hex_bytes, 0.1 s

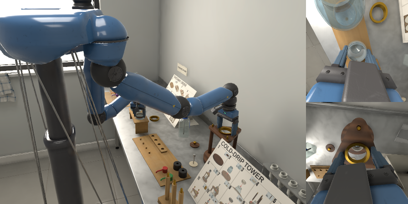R 395 617 1074, 7 100 5, 55 0 -83, 83. L -83 712 1427, 7 94 33, 98 0 -21, 55. Base. Camera 824, 0 40 92, 100 -1 0

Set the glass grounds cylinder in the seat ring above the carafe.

8008008008008008000FA80080080080080080084E800800800
